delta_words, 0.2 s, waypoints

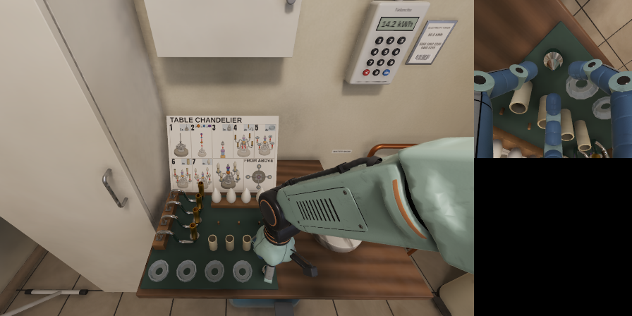R 86 557 219, 0 100 0, -97 0 -26, 37, tips 0 -27 146, 23 13 146, -23 14 146. Base. Head 0 41. Camera 636, 0 66 75, 100 0 0

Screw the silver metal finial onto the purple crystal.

R down 7 open 1t500500500i500500500m500500500 B500500500
